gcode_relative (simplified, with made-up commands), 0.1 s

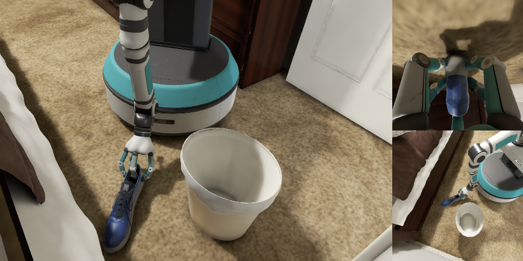R 530 -22 49, 62 -2 -78, 66 55 51, 37, tips 0 -42 145, 35 -11 145, 16 22 144, -6 9 137, -29 -8 145. Camera 1118 222 893, -71 -6 -70, -14 99 6

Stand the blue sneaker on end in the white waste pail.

G91 G1 X0.9 Y4.5 Z16.5 A1.5 B0.1 C-1.7 S22.6
M100 (middle) -0.1 1.0 1.2
M100 (ring) -0.6 -0.1 -1.0
